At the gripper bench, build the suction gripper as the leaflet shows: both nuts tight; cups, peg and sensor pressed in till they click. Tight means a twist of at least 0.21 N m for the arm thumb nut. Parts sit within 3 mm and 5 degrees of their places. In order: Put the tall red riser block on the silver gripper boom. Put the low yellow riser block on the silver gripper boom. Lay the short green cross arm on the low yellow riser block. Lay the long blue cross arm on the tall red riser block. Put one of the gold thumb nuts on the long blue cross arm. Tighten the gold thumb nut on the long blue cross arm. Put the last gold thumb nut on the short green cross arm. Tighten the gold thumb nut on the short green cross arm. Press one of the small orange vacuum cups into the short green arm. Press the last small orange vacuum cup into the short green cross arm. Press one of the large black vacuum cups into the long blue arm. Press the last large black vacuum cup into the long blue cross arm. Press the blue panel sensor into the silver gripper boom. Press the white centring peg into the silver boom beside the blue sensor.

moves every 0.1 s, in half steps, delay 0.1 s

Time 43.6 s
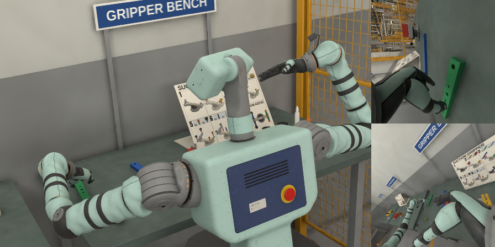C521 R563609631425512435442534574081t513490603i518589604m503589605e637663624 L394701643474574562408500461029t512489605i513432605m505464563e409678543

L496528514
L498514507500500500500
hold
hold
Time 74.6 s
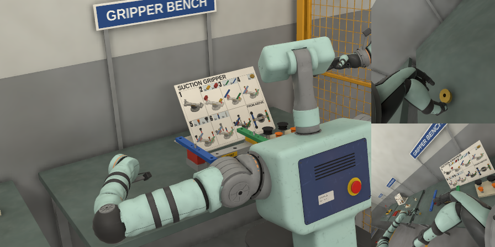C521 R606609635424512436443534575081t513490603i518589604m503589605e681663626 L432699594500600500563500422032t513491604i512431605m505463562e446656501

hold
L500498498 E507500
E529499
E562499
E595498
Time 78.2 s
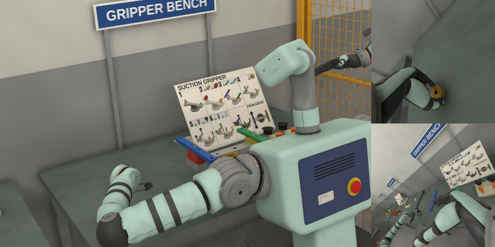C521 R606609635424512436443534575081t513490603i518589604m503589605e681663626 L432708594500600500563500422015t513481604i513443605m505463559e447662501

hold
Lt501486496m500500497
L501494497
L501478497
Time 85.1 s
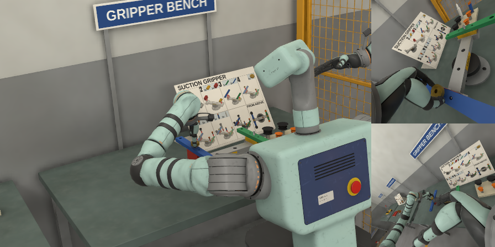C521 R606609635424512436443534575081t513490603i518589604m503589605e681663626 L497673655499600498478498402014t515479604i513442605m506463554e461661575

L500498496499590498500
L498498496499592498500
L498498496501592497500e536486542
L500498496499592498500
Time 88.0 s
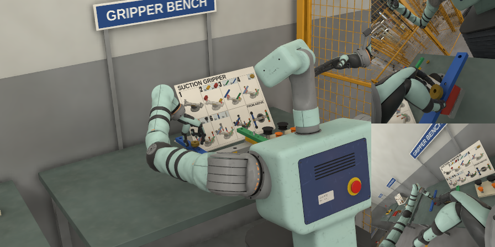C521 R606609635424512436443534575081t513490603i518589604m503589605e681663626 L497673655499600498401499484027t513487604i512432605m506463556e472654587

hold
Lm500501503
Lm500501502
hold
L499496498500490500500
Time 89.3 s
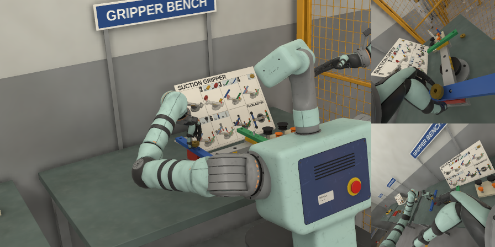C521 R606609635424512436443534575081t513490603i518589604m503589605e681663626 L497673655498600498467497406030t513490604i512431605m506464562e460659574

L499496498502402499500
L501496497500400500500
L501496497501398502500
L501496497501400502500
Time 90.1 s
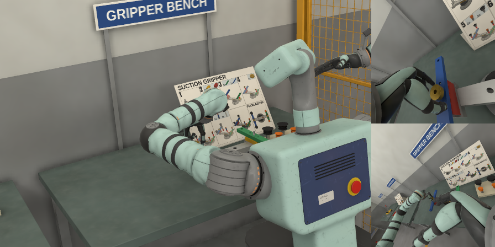C521 R606609635424512436443534575081t513490603i518589604m503589605e681663626 L497674655500600498593499464030t513490604i512431605m506464562e475627589

L508490493504468500500e534450509
L522494502e526484511
L533496514e539490518
L538498516e543494520
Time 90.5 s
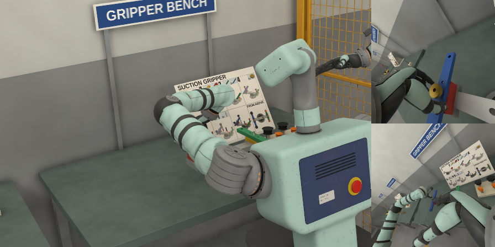C521 R607609635424512436443534575081t513490603i518589604m503589605e681663626 L500673655500600500599500487030t513490604i512431605m506464562e481620591

L541496505e537488514
L537498484i501507501e523474501
L527496465i500511501e510464493
L507496455i497513500e499464485
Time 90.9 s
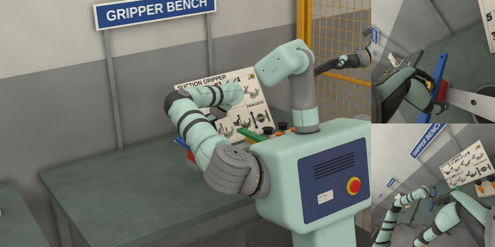C521 R607609636424512436443534575081t513490603i518589604m503589605e681663626 L508673657499600500599501486034t513490604i518423605m506464562e489613593

L487498450i494513500e488470482
L468498463i495503499e482484484
L459500488i497497500e485500492
L466500514i499495500e492512502
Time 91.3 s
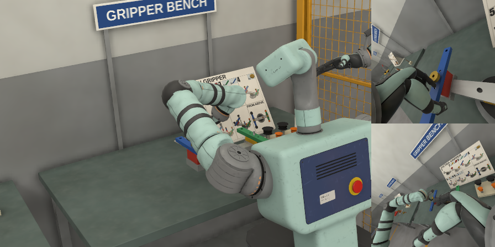C521 R607609634424513436443534575081t513490603i518589604m503589605e681663627 L506673649499600500599501486027t513490604i513438605m506464562e486608589

L478500530i500492501
L497500536i500491500
L515498533i501496500
L527498520i502501500
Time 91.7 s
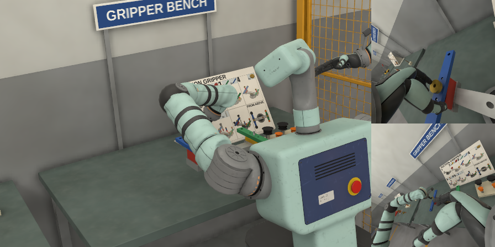C521 R606609635424512436443534575081t513490603i518589604m503589605e681663626 L501673655500600499599500487031t513490604i511429605m506464562e486611590

L536498503
L534496484i502507501
L525496466i500511501
L508498457i497512500
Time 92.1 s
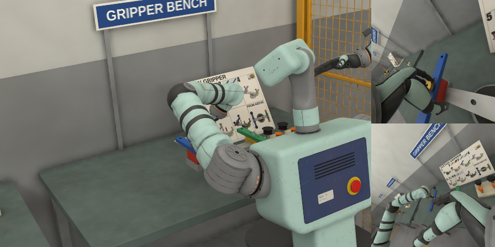C521 R606609636424512436443534575081t513490603i518589604m503589605e681663626 L507674658499600500599501487035t513490604i516423605m506464562e491611593

L489498451i493513499e483478482
L471498459i491509499e484482484
L458498482
L464502508i497495500
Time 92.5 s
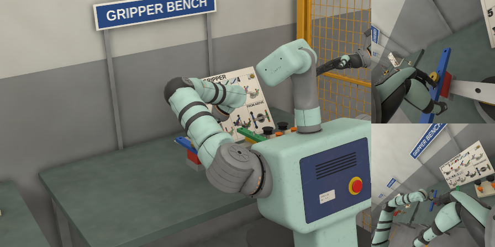C521 R607609634424513436443534575081t513490603i518589604m503589605e681663627 L505673649499600501599501486026t513490604i513440605m506464562e486606588

L478502530i499494500
L498500538i500492501
L518500538
L530498522i502502500
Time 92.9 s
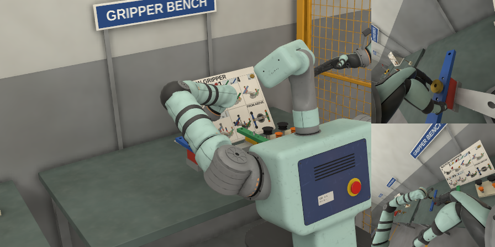C521 R606609635424512436443534575081t513490603i518589604m503589605e681663626 L501674656500600499599500487032t513490604i510427605m506464562e489610591

L536496503i502506500
L533496482i502509500
L524496464i500511500
L507498455i498512500
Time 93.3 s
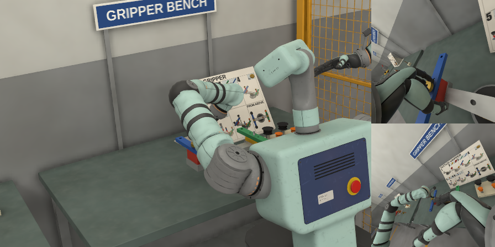C521 R607609636424512436443534575081t513490603i518589604m503589605e681663626 L507674658499600500599501486034t513490604i516424605m506464562e492609593

L491498450i494512500
L472496461
L460500485i497497500
L465502512i497496500
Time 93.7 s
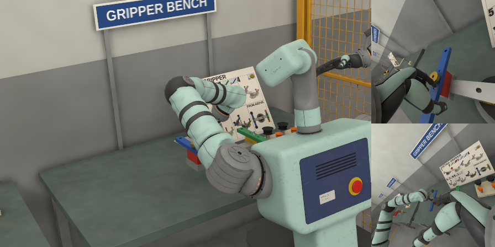C521 R607609634424512436443534575081t513490603i518589604m503589605e681663627 L506673650499600501599501486026t513490604i514439605m506464562e488605589

L478502530i497492500
L495500537i499492500
L516500539i500498500
L531498524
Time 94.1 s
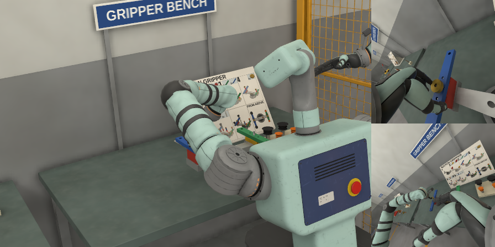C521 R606609635424513436443534575081t513490603i518589604m503589605e681663626 L501674654500600499599500487031t513490604i510429605m506464562e488609590

L538496502
L533496482i502508500
L526496463i501512500
L509498454i498514500
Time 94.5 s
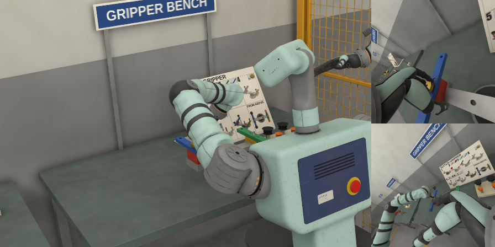C521 R607609636424512436443534575081t513490603i518589604m503589605e681663626 L507674658499600500599501486035t513490604i515422605m506464562e492609593

L491498450i493515500
L474498453i490513499e466500484
L455498468i494501499e467510490
L451502502i497496500
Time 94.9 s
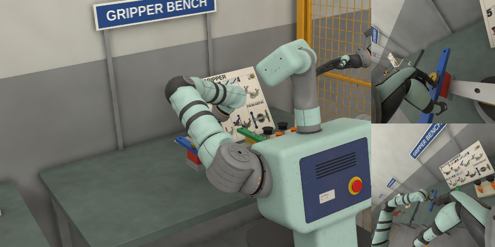C521 R608609635424512436443534575081t513490603i518589604m503589605e681663627 L507673650499600500599501485026t513490604i514440605m506464562e487606589

L456502537i500493501
L472500540i501493501
L492496518
L500494500
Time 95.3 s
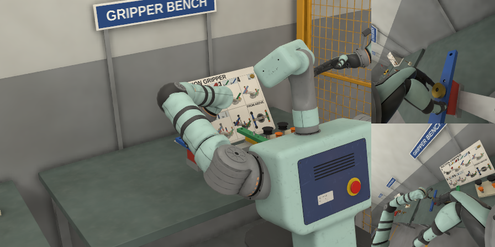C521 R606609636424512436443534575081t513490603i518589604m503589605e681663626 L497674655500600499599500487029t513490604i512434605m506464562e484610589

Li500499500
hold
hold
hold
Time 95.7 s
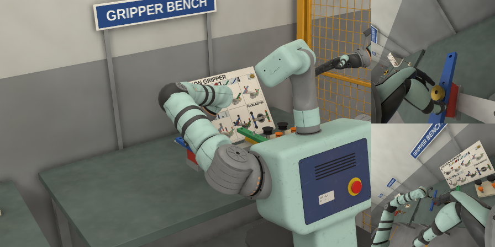C521 R607609635424513436443534575081t513490603i518589604m503589605e681663626 L497674655500600500599500487030t513490604i513432605m506464562e484610589

hold
hold
L501496497
L501496497
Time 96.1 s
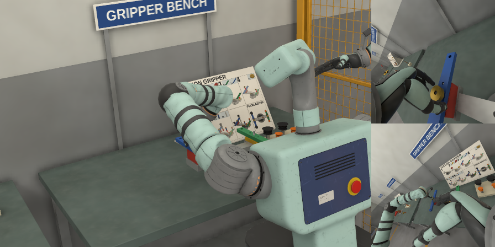C521 R607609635424512436443534575081t513490603i518589604m503589605e681663626 L497674655500600500599500487030t513490604i513432605m506464562e485610589

hold
hold
L504498495
L513498495
L528498505
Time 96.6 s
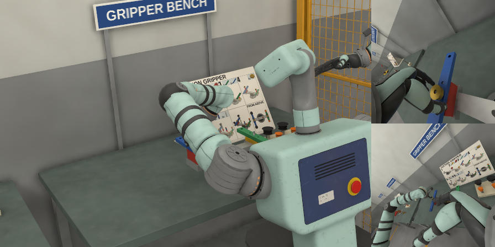C521 R606609635424512436443534575081t513490603i518589604m503589605e681663626 L499674655500600500599500487030t513490604i513432605m506464562e485610590

L539498517
L541496512
L539496497i501506500
L531496477i500510500
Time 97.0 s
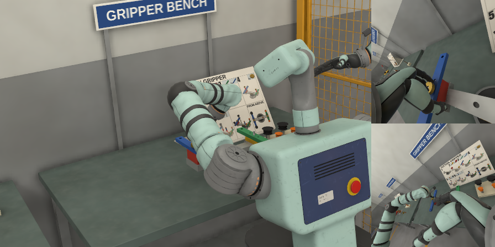C521 R606609635424512436443534575081t513490603i518589604m503589605e681663626 L506674658500600499599500487034t513490604i514424605m506464562e491610593

L518496461i499511500
L498498454i497510499
L476498456
L456498469i497499500
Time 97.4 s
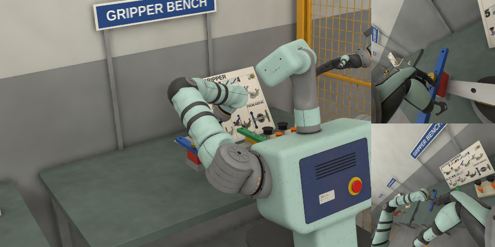C521 R607609635424512436443534575081t513490603i518589604m503589605e681663627 L508674650499600500599501486027t513490604i514437605m506464562e489606589

L448500487i498496500
L455500518i498494501
L467498540i500496500
L485496531
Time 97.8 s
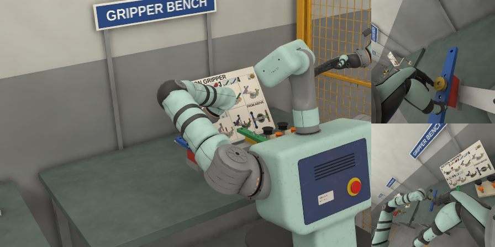C521 R606609635424512436443534575081t513490603i518589604m503589605e681663626 L498674652500600500599500487029t513490604i512433605m506464562e484607588

L497496511i501499500
L500496500
L498496496
hold
